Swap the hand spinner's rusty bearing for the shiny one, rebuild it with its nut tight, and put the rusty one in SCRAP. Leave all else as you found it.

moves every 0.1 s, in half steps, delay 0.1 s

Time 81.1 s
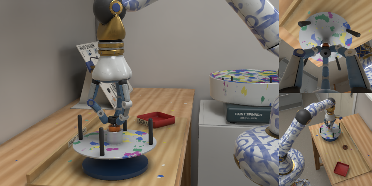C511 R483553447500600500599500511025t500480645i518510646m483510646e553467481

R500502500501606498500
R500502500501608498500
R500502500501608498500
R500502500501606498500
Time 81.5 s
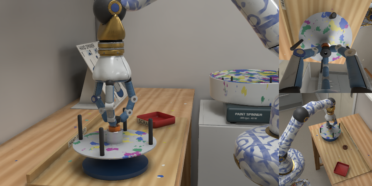C511 R483553447500600500576500435025t500480645i518510646m483510645e555466476

R500502500501606498500
R500502500500606500500
R501502498503606499500
R501502498501606498500
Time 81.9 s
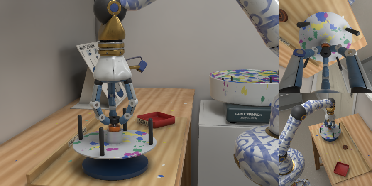C511 R483553447500600500506500400025t500480645i519510646m483510645e556465472

R500502500501608498500
R502502501501608498500t500517492i477489487
R501502498500606500500
R500502500500606500500
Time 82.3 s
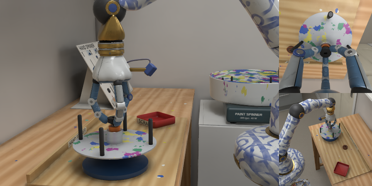C511 R483553447500600500431500428025t500480645i518510645m483510645e557464468

R500502500501606498500
R500502500501606498500
R500502500500606500500
R500502500500606500500
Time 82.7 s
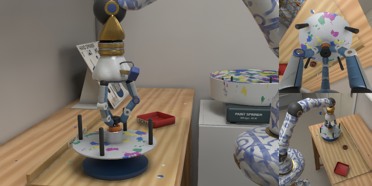C511 R483553447500600500400500501025t500480645i518510645m482510645e558464464

R500502500501606498500
R500502500501608498500
R500502500500608500500
R500502500502606501500
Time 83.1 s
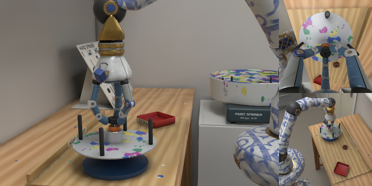C511 R483553447500600500432500574025t500480645i518510645m482510645e559464459

R500502500501606498500
R500502500501606498500
R500502500500606500500
R500502500502608501500
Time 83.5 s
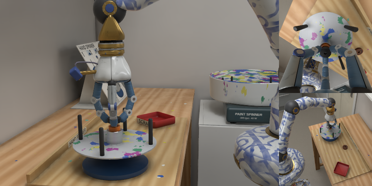C511 R483553447500600500507500600025t500480645i518510645m482510645e560465455

R500502500501606498500
R500502500501606498500
R500502500500606500500
R502502501502606501500
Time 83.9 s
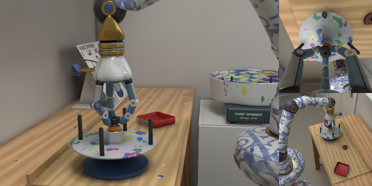C511 R483553447500600500577500563025t500480645i518510645m482510645e560466450

R502502501501600498500
R500502500501562498500i479489488m520487488
R500502500500522500500
hold
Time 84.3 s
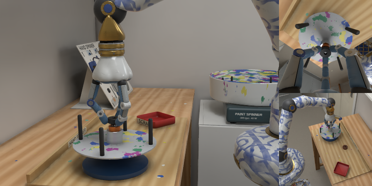C511 R483553447500600500599500510025t500480646i518510645m482510645e561467446

hold
R500502500501496498500t500513494i483492492m515490492
R502502501501494498500t500505498i494497498m505496498
R500502500500492500500t500499500i501500500m499500500
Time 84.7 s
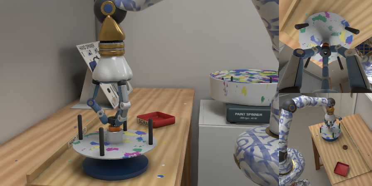C511 R484553447500600500599500511025t500479646i518510646m482510645e561467446

R500502500500482500500t500499500i501500500m499501500
R500502500500446500500t500498500i501501500m499501500
R500502500500410500500t500498500i502501500m499501500
R500502500500396500500t500495500i505502500m495503500
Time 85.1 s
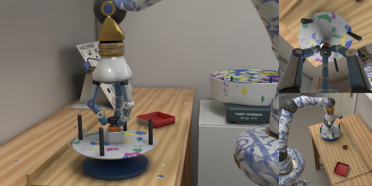C511 R483554446500600500592500539030t500477646i520512646m480511646e561467447

R500500500499394502500t500494500i505503500m494504500
R500498500497394501500
R502498501498394499500
R500500500500396500500t500499501
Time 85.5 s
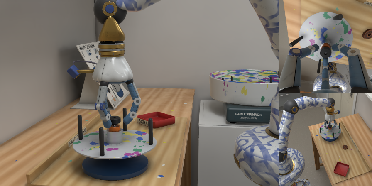C511 R484554447500600500535500594042t500471646i525514646m475514646e560465452

R500500500499396502500
R499498502499396502500m500500501
R499498502500394500500
R500500500500394500500
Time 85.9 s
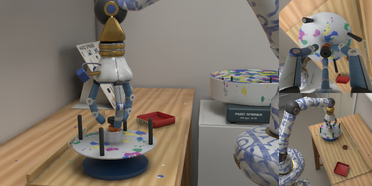C511 R483554447500600500457500590043t500470647i525515646m474515646e560464457

R500500500498394499500
R500500500498394499500
R500500500500394500500
R500500500499396502500
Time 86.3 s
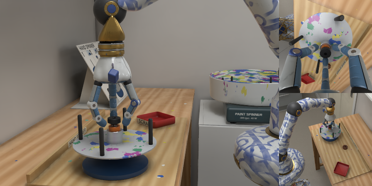C511 R483554447500600500405500531043t500470647i525515646m474515647e558464461

R500500500497396501500
R500500500500394500500
R500498500500394500500
R500498500500396500500
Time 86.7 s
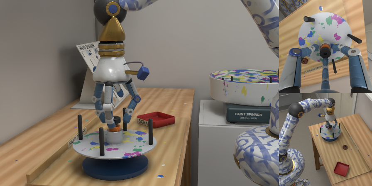C511 R483554446500600500412500452043t500470647i525515646m474515647e558464466

R499500502500396500500
R500500500500394500500
R502500501498394499500
R502500501497394501500
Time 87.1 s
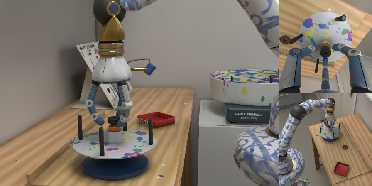C511 R483554447500600500473500404043t500470647i525515646m474515647e556465470

R500500500499394502500e497502512
R500498500499394502500
R500498500500396500500
R500500500500396500500
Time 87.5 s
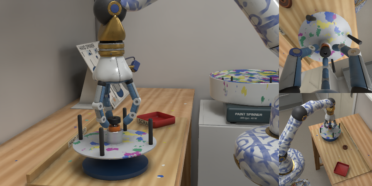C511 R483554447500600500551500414043t500470647i525515646m474515647e555465474

R500500500499394502500
R500500500499394502500
R500498500499394502500
R500498500498396499500
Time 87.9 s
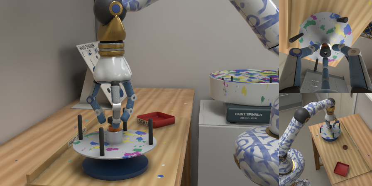C511 R483554447500600500598500478043t500470647i525515646m474515647e554466478

R502500501500402500500
R500500500499438502500
R500500500
hold
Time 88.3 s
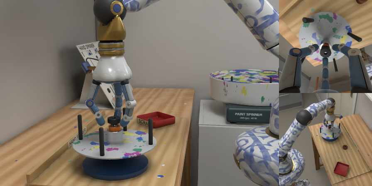C511 R483553447500600500594500535043t500470647i525515646m474515647e553468482

hold
Rt500504500i499499501m503498500
Rt500506500i497498501m505497500
Rm505497500
Rt500506500i495497500m505497500
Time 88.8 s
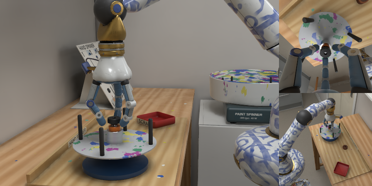C511 R483554447500600500594500534039t500473647i525514647m476514647e553468482

Rt500501499i497498499m502499499
Rt500509496i489493495m511494495
R500498500500506500500t500513494i484490492m517491491
R500498500501544498500t500512495i486492493m514492493
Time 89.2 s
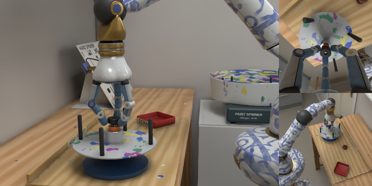C511 R483554447500600500594500534029t500478646i520512646m480511646e553468482

R500498500501586498500t500515494i481490490m519489490
R500498500500604500500t500518492i478489488m521486488
R502498501500606500500t500519491i475488486m523485486
R502498501501608498500t500520490i474487484m523484484
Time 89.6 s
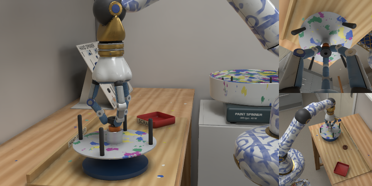C511 R483554447500600500598500481026t500480646i520510646m483511646e554467479

R502498501501606498500i475488485m523484485
R502498501501606498500t500518491i476489487m521485487
R503498499501606498500t500517492i478490488m520486488
R503498499501608498500t500516492i479491488m519486488
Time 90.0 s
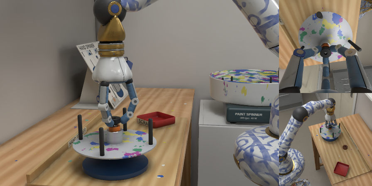C511 R483554447500600500554500416025t500480646i519510646m483511646e555465475

R503498499501608498500t500516493i479491489m518487489
R501498498501606498500i480491490
R501500498501606498500t500515493
R501500498501606498500i481492490m518488490
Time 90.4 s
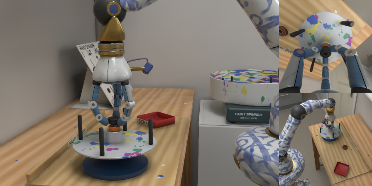C511 R483554447500600500475500403025t500479646i519510646m482510646e556465470

R501500498501606498500t500515493m517489490
R501500498500608500500t500514493i483492491
R501498498500608500500t500514494m516489491
R501498498501606498500i483493492
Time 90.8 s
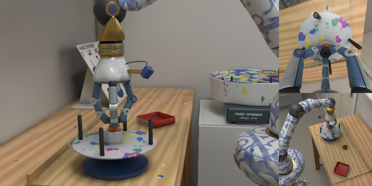C511 R483554447500600500412500452026t500479646i518510646m482510646e557464466

R501500498501606498500i483492491
R501500498500606500500
R501500498500606500500
R501500498500606500500
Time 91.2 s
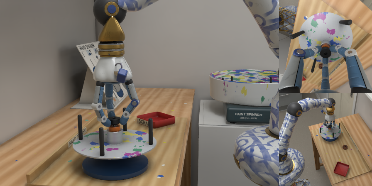C511 R483554447500600500405500531026t500479646i518511646m482510646e558464462

R501500498501606498500t500513494i484492492m516489491
R501500498501608498500
R500500500502608501500
R500500500502606501500m515489491
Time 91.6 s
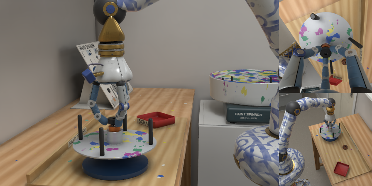C511 R483554447500600500458500591026t500480646i518511646m482511646e559465457

R500500500500606500500
R500500500500606500500t500512494
R501500498501606498500
R501500498501606498500
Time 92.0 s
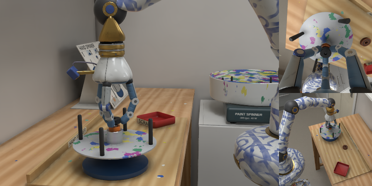C511 R483554446500600500537500593026t500480646i519511646m482510646e560465453

R502500501500606500500t500514493i481491490m517487490
R502498501502606501500t500516493i479490489m519486489
R501498498503600499500t500517492i478490488m519486488
R501500498500562500500t500518491m520486487
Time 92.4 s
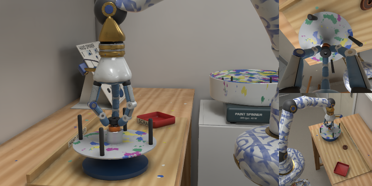C511 R484554447500600500593500537026t500479646i519510646m482510646e561467448

R501500498500522500500m519486488
hold
hold
R502498501t500513494i483493492m514490492
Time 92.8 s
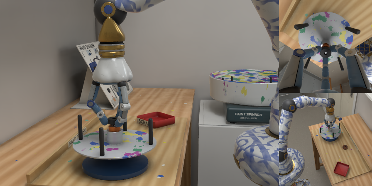C511 R483554446500600500600500510025t500479646i519510646m482510645e561467446

R502498501500496500500t500504499i494497498m505496498
R500498500500490500500t500499500i501500500m499500500
R501500498500480500500t500499500i501501500m499501500
R500500500500448500500t500499500i501501500m499501500
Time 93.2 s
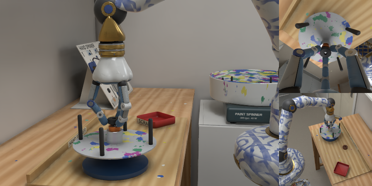C511 R484554446500600500599500515029t500478646i520511646m481511646e561467446

R500500500500414500500t500498500i501501500m498501500
R500500500498398499500t500495500i504502500m495503500
R500500500498394499500t500494500i505502500m495503500
R499498502499394502500i504502500m495503500
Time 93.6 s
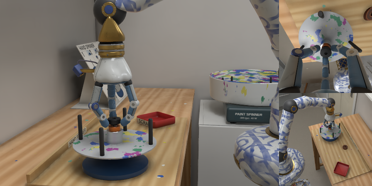C511 R484554446500600500570500572035t500474646i523513646m478512646e560466450

R500498500499394502500
R500500500500394500500t500499500
R500500500500394500500
R500500500498394499500
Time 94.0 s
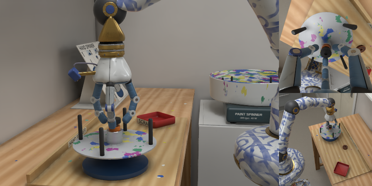C511 R483554446500600501496499600043t500471646i526515646m474514646e560465455

R501498503498396499500
R499498502499396502500
R500500500499394502500
R500500500500394500500
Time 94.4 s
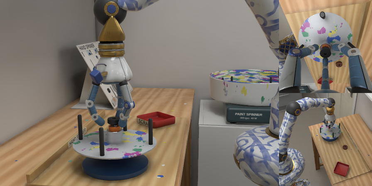C511 R483554447500600500425499566043t500471646i526515646m474515646e559464459

R500500500500394500500
R500500500498396499500
R500500500498396499500
R499500502500394500500
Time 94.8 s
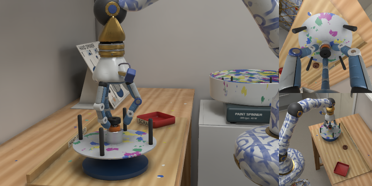C511 R483554446500600500400500491043t500471646i526515646m474515646e558464464

R501500503500394500500
R500498500498396499500e497500512
R500500500497396501500
R501500498499394502500
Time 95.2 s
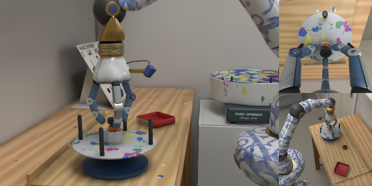C511 R483554447500600500437500422043t500471646i526515646m474515646e557464467

R499498502499394502500
R500500500500394500500
R500500500500394500500
R500498500499394502500
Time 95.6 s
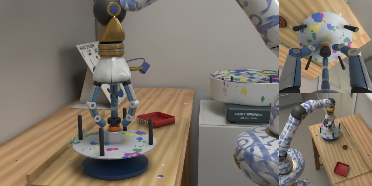C511 R483554447500600500514500401043t500471646i526515646m474515646e556465471

R502498501499396502500
R502500501500396500500
R500500500500394500500
R498500499497394501500
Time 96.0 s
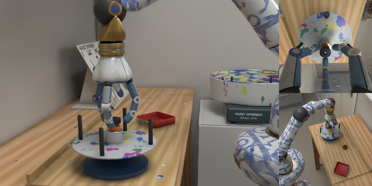C511 R483554447500600500581500441043t500471646i526515646m474515646e555466476

R500500500497396501500
R502500501499394502500
R502500501499402502500
R499498502500440500500
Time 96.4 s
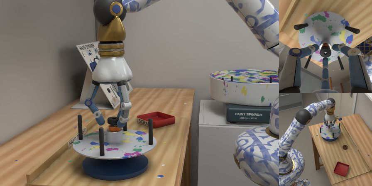C511 R483554447500600500598500517043t500471646i526515646m474515646e553467481

R499498502500480500500
hold
R501500498
Rt500502500i498499500m501499500
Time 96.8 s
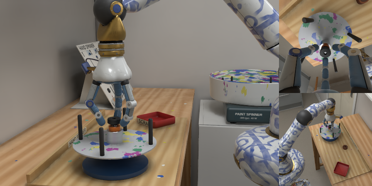C511 R483554447500600500594500534043t500471646i526515646m474515646e552468483

Rt500504500i496498500m503498500
Rt500504500
Rt500504500i496498500m503499500
Rt500504500i496498500m503499500
Rt500504500i496498500m503499500
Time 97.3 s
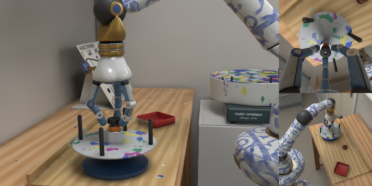C511 R483554447500600500594500534035t500475646i522513646m477513646e552468483

Rm503498500
Ri500499500m503498500
Rt500509496i488493494m510494495
Rt500513494i482490491m515491492
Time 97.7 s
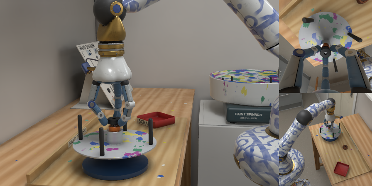C511 R483554447500600500594500534029t500478647i520511647m480511646e552468483

R500500500500506500500t500514494i481489490m515491492
R500498500500544500500t500514493i481489489m516491491
R500498500500586500500t500515493i481489489m517490491
R500498500501604498500i480488489
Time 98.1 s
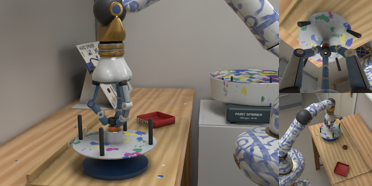C511 R483554447500600500599500511025t500480645i518511646m482511645e553467482

R500498500501608498500t500516492i478487487m519488489
R500500500501606498500t500518491i476486485m521487487
R501498498503606499500t500519490i475486484m522487486
R501498498503606499500
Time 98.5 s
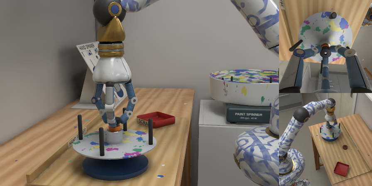C511 R483554447500600500577500436025t500480645i518510646m482510645e554466477

R500500500500608500500m522488487
R500498500500606500500
R501498498501606498500
R501498498501606498500
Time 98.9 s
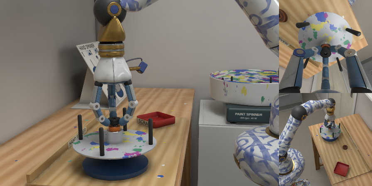C511 R483554447500600500506500400025t500480645i518510646m482510645e556465472

R501498498500608500500i474485483m522487486
R501500498500608500500
R501500498501606498500
R500498500501606498500
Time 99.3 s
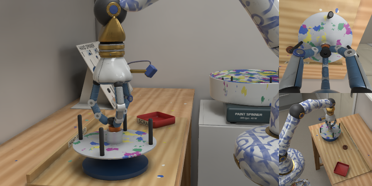C511 R483554447500600500431500428025t500480645i517510646m482510645e557464468

R500498500500606500500
R500500500500608500500
R500498500501608498500
R501498498501606498500
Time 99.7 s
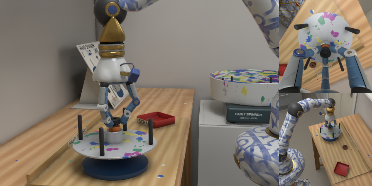C511 R483554447500600500400500501025t500480645i517510646m482510645e558464464

R501500498502606501500
R500500500502606501500
R500498500501606498500
R500498500501606498500
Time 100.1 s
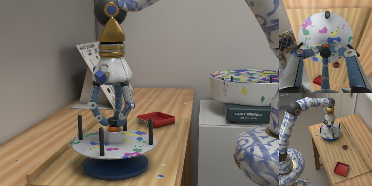C511 R483554447500600500432500573025t500480645i517510646m482510645e559464459

R500500500500608500500
R501500498500606500500
R500498500500606500500
R501498498502606501500
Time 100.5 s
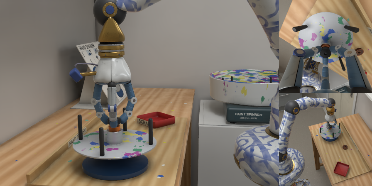C511 R483554447500600500507500600025t500480645i517511646m482510645e559465455

R501500498503606499500
R501500498501606498500
R501498498500608500500
R501498498500608500500
